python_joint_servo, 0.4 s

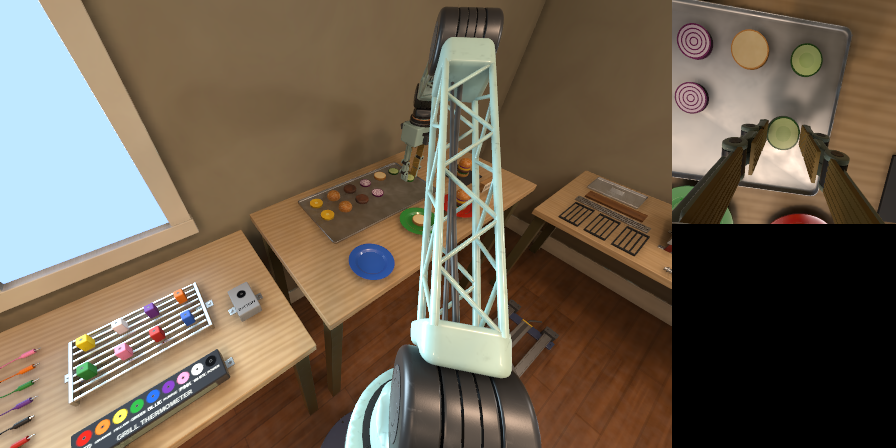R joints 46 60 65 0 54 -46, 720 -720 68, 1 -1 -100, 0 -100 1, 49. Torso joints 212. Camera 47 163 765, 59 -41 -69, -57 -82 0
arm.servo_j([0.807, 1.052, 1.141, 0.001, 0.941, -0.809])
arm.gripper.move(0.049)
torso.move(0.212)

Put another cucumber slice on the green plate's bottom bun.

arm.servo_j([0.823, 0.918, 1.456, 0.002, 0.770, -0.826])
arm.gripper.move(0.048)
